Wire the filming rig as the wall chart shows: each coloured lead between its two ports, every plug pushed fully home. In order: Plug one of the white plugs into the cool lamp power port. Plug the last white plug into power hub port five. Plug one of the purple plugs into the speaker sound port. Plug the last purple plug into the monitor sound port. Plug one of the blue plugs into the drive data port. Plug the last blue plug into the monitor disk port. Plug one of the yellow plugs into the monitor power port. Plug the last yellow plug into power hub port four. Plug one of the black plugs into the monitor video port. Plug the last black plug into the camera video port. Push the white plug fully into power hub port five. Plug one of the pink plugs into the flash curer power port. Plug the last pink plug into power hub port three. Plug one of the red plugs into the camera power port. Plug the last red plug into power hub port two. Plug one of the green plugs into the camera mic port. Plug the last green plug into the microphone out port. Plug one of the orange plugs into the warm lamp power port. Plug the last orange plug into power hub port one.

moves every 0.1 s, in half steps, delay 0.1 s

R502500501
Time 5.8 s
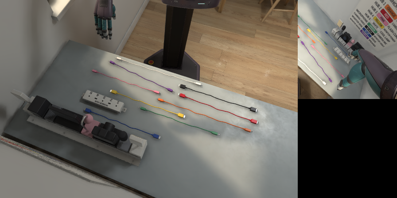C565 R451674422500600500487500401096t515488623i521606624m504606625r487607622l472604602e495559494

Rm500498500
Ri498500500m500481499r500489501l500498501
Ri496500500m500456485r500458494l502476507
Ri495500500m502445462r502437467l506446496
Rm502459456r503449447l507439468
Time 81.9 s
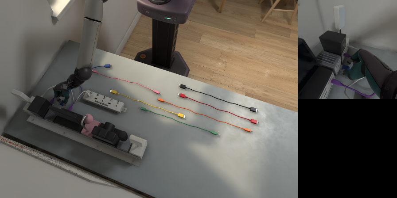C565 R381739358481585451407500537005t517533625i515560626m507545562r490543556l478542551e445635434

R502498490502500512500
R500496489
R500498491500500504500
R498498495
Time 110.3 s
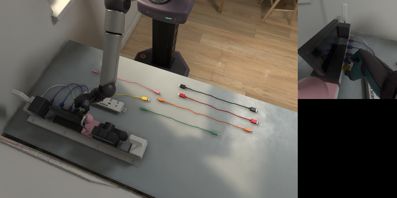C565 R408739343474585455414500551003t510536623i516562626m507546562r490543556l478542551e464637417

R500500496498494499500t500499500i500501500
R499500497500492500500t500497500i500503500
R498498504500490500500t501494500i500503499
R500496511500490500500t503493501i500502499m500499505r500498503l500498503
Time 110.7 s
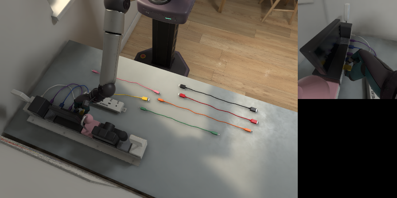C565 R408739342475585454412500548007t510534623i515565626m507546562r490543556l478542551e463637418

R499488513499488502500t504495501m500498507r500499503l501497505
R499478513499488502500m500499505r500498506l500499503
R500462515500486500500i499501499m500498505r500499503l501499505
R507444518500484500500t501500500i499500499m499498504
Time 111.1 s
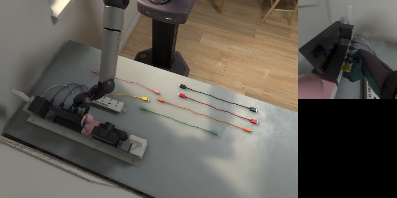C565 R408737344478585452409500542012t514528624i515567625m507544568r490541561l478540555e463633419

R527430529498476499500i500499500r500500502l501499504e516414533
R552422536496466500500m500500502l500500502e528396541
R582424542495448502500r500500502e536386553
R608430547493434501500r500500502e528390567
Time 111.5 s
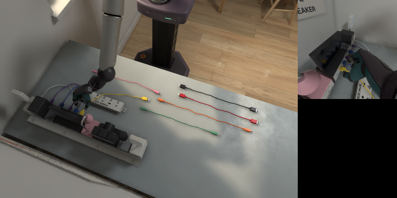C565 R413726348485584448404500527011t514528624i515567625m506542572r490541563l479539559e465620424

R626438552494422499500m500501501e505402585
R632442553493418497500r500500502e475418603
R633452551493416497500m499501501e445444613
R632466548493414495500m499501501r500499501e420474616
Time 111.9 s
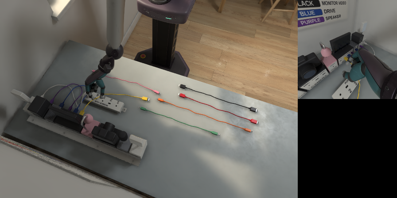C565 R435715356509582444401500484011t514528624i515566625m507543573r490541565l479539559e467602438

R631498546493414495500
R628528542492414494500
R627554540491414492500
R626564537491416492500
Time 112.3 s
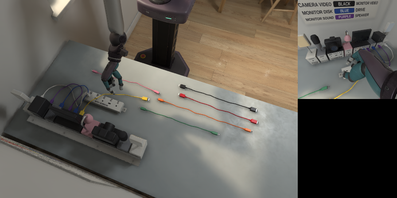C565 R458716364537580454421501438012t514528624i515566625m506543574r490540566l479539559e453602455

R624570536491416492500
R618572534492420492500
R597574529492434492500
R570574519496452494500
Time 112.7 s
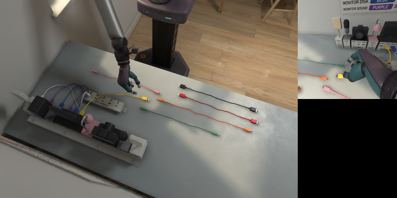C565 R480728371559577475459501409012t514528624i515566625m506543574r490540566l479539559e432624464

R539564510497472497500
R518550503
R506528502
hold
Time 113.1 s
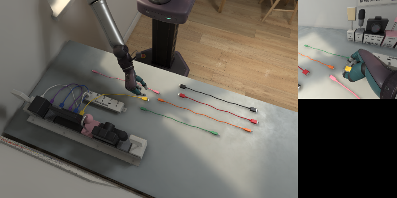C565 R487738373564575484475501403012t514528624i515566625m506543574r490540566l479539559e424644467

hold
R500500500
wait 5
R500498500
hold
hold
R502506496t501497500i500502500
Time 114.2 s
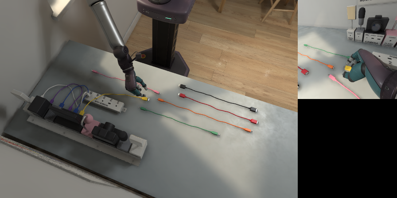C565 R487739373564575484475500403012t514528624i515566625m506543574r490540566l479539559e424647467

R500516491
R496530483
R496540479
R497540481
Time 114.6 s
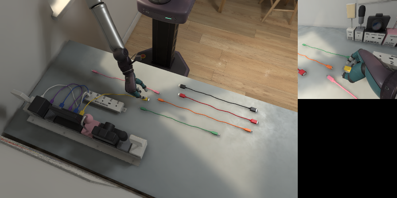C565 R487742371564575484475501403015t515525624i515568625m506544574r490540566l479539559e424649466

R498536488
R498526495
R498518499
R500508500
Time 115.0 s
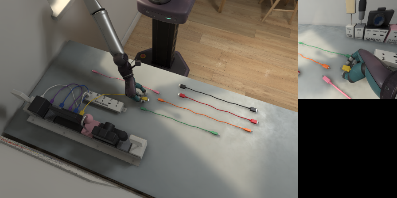C565 R486748369564575484475501403016t515525624i515568625m506544574r490540566l479539559e423656464

hold
hold
Rt499504500i499496500
hold
Rt500504500i500495500
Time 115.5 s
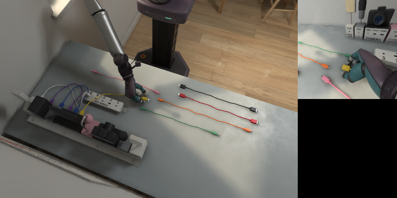C565 R486749369564575484475500403014t515527624i515567626m506544574r490540566l479539559e423657464

Rt500504500i501494500
Ri501494500
Rt499503500i500494500
Rt499501500i499498500
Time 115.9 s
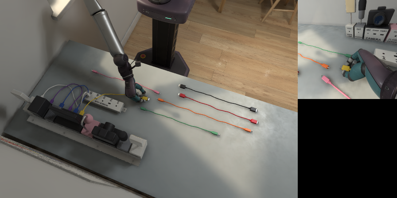C565 R486749369564575484475500403007t516530624i516561626m506544574r490540566l479539559e423657464

Rt500509497i501489496m500500499r500500499l500500499
Rt502520493i504480491m501500497r500500497l500500497
Rt503528489i505473487l501500497
Rt502520493i503482493m500500497r500500497
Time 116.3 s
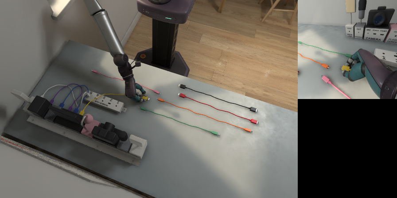C565 R486749369564575484475501403005t516531624i517558625m506544572r490540564l478539557e423657464

Rt501512497i500490497m500500497r500500497l501501498
Rm500500497l500500498
Rm500500497r500500497l500500498
Ri501488496m500500497r500500497l500500498
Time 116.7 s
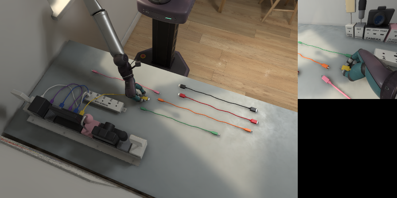C565 R486749369564575484475501403005t516531624i516560626m507544568r491540561l479540555e423657464

hold
Rm500500497r499501498l500501498
R502494501
R502482501
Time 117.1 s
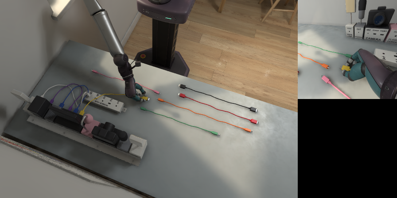C565 R486749369564575484475500403005t516531624i516559625m507544565r490540558l479540552e423657464

R499464502500498504500m500501498r500501499l500501499
R493446501502494512500
R482440501504484526500
R469446502507472544500r500501499
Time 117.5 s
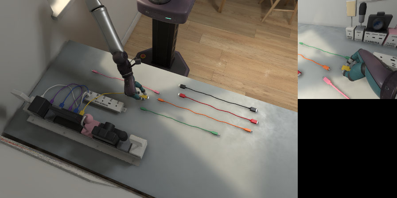C565 R485743369561578485477500403006t516531624i516559625m507545563r490541557l478542551e424651463

R456454501506462561500t501515495i503486494
R447458501504456571500t501517494i503483493r500502499
R443460501500452576500t501516495i502485495
R440460502495450576500t501511496i502489496
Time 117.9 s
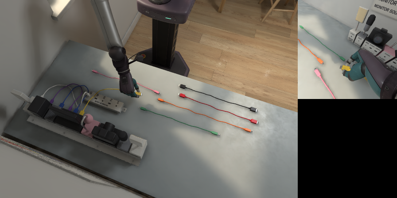C565 R477736369532595498498499400005t516532624i516559625m507545563r490543556l478542551e434627455

R439462506492450575500i502489496
R435462509486448572500t501511497
R432464510479446569500
R425470511473442567500
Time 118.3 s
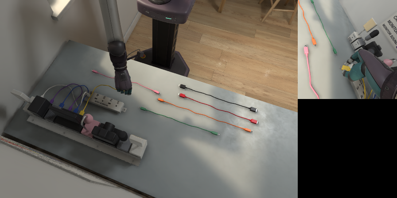C565 R464730370490599496529499404006t516531624i516559625m507545563r490543556l478542551e449609450

R419480515469440561500
R409490515467436556500
R399500517464434548500e444530539
R388504517460430542500t501515495i502486495
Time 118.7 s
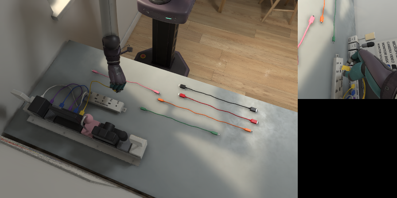C565 R449726371462587469561499421006t516531624i516559625m507545563r490543556l478542551e453604451

R386508516462430533500t502518494i503484494
R389514515465430526500t502520493i503481493
R407524508472442519500t502523492i504478491
R434536496483460510500t502525490i504476489
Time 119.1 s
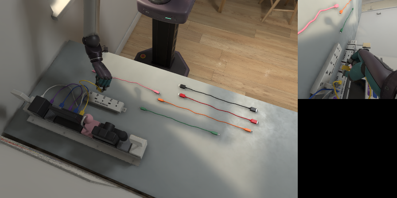C565 R430727371465569436588499452005t516532624i516559625m507545563r490543556l478542551e442612457

R463542484491480505500t502523491i504478490
R482544481t501515495i502485494l500500499
R493538486t501510497i500489496
R498528495t503510497
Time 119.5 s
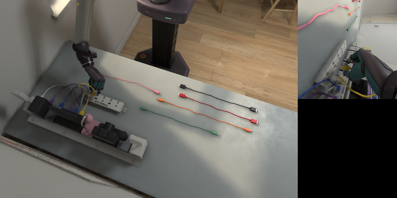C565 R423734369472564429593500464005t514532624i517560625m507545563r490543556l478542551e436623454

R501518498
hold
hold
hold
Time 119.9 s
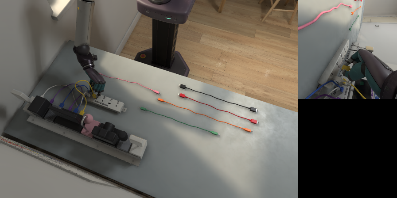C565 R423737368472564429593500463005t516532624i516560625m507545563r490543556l478542550e435627453

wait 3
R499502502503496497500
R499504502506494496500
R499508502506494496500
R499508502505496498500
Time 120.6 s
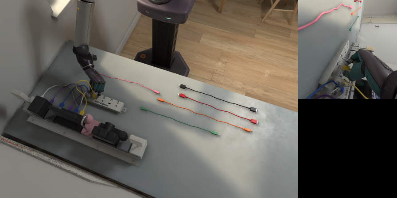C565 R423738368474566429594499465005t516532624i516560625m507545563r490543556l478542550e435627452

R501508503
R502506501
R502504501t500511497i502487496
hold
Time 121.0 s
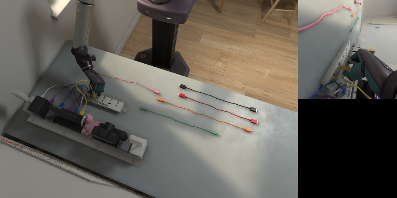C565 R423739368476567430594499466005t516532624i516560625m507545563r490543556l478542550e436628450

Rt501513496i503486495
Rt502516495i503483494
Rt502519494i503480492
Rt502521493i503477491
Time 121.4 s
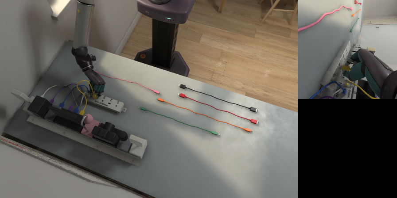C565 R423740368476567430594499467005t515532624i516559625m507545563r490543556l478542550e436629450

R499502502500500496500t503525490i505474488
R497504503497500488500t503526490i504472487
R491510507495500482500
R489510506491500476500t505526490
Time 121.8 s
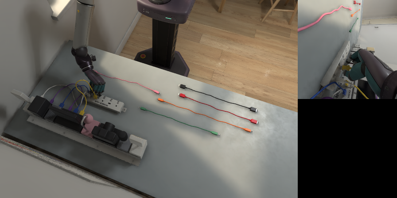C565 R423740368477568430594497467004t513533623i518559626m507545563r490543556l478542550e435630450

R487510505491500476500i505471487
R489512504492500479500
R489516504496500485500
R493520501t506526490i505469486
